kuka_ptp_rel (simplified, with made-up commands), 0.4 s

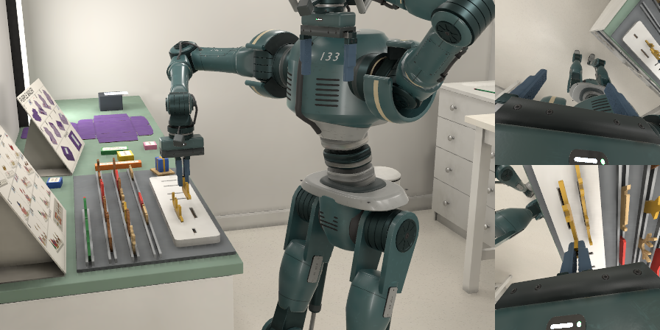R joints 92 80 -114 135 -105 75 -10, 295 -302 99, -1 0 -100, 92 -40 -1, 5. L joints 135 49 -82 126 -40 104 -95, 237 166 431, 0 0 -100, 0 -100 0, 110. Torso joints 482. Base. Camera 1205 1122 620, -60 -75 -27, -78 62 -1

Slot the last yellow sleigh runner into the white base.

R: PTP_REL {A1 -2.10, A2 -7.04, A3 -4.09, A4 -0.74, A5 -4.78, A6 -4.19, A7 7.78}
R: GRIP(0.0)
L: PTP_REL {A1 0.05, A2 0.01, A3 0.04, A4 -0.11, A5 0.07, A6 0.11, A7 -0.04}
